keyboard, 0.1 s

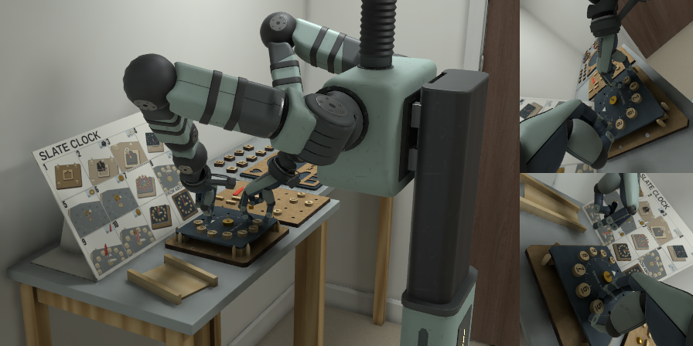R -4 685 1595, 0 100 1, -98 0 19, 26, tips 13 20 104, 19 59 105, 6 58 105, -9 36 49. L -113 645 1497, -1 100 0, -15 0 -99, 0, tips 18 -37 67, 15 -40 104, 5 -36 62, -8 -34 55. Base. Camera 741, 0 34 94, 100 0 0

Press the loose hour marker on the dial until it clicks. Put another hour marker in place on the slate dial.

R> r8 w3 z4 index 0 -1 0 ring 0 0 2 L> d7 r1 w6
